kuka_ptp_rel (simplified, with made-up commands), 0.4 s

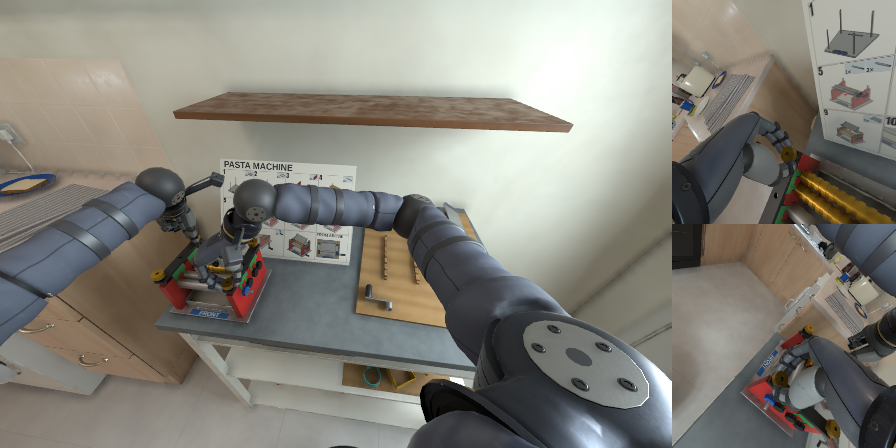R joints 76 33 -70 108 75 -69 12, 504 -16 140, 0 -1 -100, 50 86 -1, 18, tips 14 29 124, 24 63 125, 6 62 126, -10 40 60, -21 39 55. L joints 87 8 -82 60 51 -78 63, 711 24 140, 0 1 -100, -99 -16 0, 18, tips 15 -30 124, 24 -64 126, 7 -62 125, -10 -40 60, -21 -39 54. Torso joints 682. Base. Head -33 39. Camera 122 -47 545, 65 -43 -63, -55 -84 0

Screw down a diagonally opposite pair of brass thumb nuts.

R: PTP_REL {A1 0.42, A2 -6.67, A3 -2.12, A4 6.52, A5 -22.88, A6 -21.23, A7 48.10}
R: GRIP(2.9)
R: SET_thumb({thumb_x 0.0, thumb_y 1.7, thumb_z 0.1})
R: SET_index({index_x 0.7, index_y -1.8, index_z -0.2})
R: SET_middle({middle_x -0.1, middle_y -0.9, middle_z -0.2})
R: SET_ring({ring_x 0.3, ring_y 0.9, ring_z -1.8})
R: SET_little({little_x -0.5, little_y 1.4, little_z -2.0})
L: PTP_REL {A1 -1.91, A2 5.74, A3 4.23, A4 -2.34, A5 21.85, A6 15.18, A7 -49.91}
L: GRIP(2.8)
L: SET_thumb({thumb_x -1.3, thumb_y 2.8, thumb_z 0.5})
L: SET_middle({middle_x -0.8, middle_y -0.6, middle_z 1.0})
L: SET_ring({ring_x 0.1, ring_y -0.9, ring_z -1.8})
L: SET_little({little_x -0.2, little_y -1.2, little_z -2.0})
